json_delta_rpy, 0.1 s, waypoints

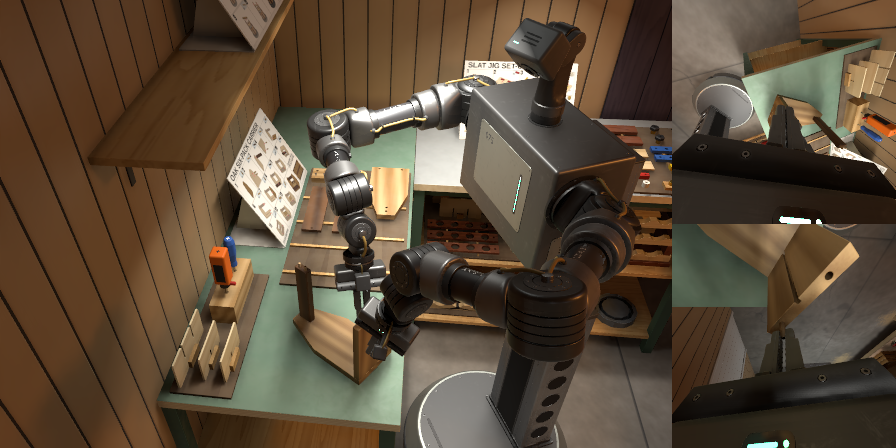R 472 74 241, 5 37 -93, -99 13 0, 6. L 499 223 307, 20 -23 -95, 63 -72 31, 0. Base. Camera 745 919 1264, -19 -74 -65, -96 27 -3

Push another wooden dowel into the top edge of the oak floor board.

{"right": {"position": {"x": -0.7, "y": -0.4, "z": -8.3}, "rotation": {"roll": -0.2, "pitch": 0.1, "yaw": 0.0}, "grip": 0.00}, "left": {"position": {"x": 0.0, "y": -0.1, "z": 0.1}, "grip": 0.05}}
